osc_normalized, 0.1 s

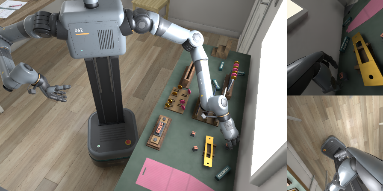R 249 -181 215, -10 91 -39, -20 -41 -89, 96, tips 17 -13 122, 29 106 123, 6 107 125, -18 107 121. L 557 608 51, 11 35 -93, -99 -4 -14, 25, tips 17 -18 124, 26 -75 125, 6 -44 75, -13 -40 67. Base. Camera 1030 73 1009, -66 12 -74, 16 99 2

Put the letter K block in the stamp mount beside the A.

[0.000, 0.000, 0.000, 0.000, 0.000, 0.000, -1.00, 0.000, 0.000, 0.000, 0.000, 0.000, 0.000, 0.000, 0.000, 0.000, 0.000, 0.000, 0.000, 0.001, 0.001, -0.033, 0.001, 0.002, 0.040, 0.54, -0.001, -0.024, 0.001, 0.001, 0.017, 0.000, 0.000, 0.000, 0.000, 0.000, 0.000, 0.000, 0.000, 0.000, 0.000]
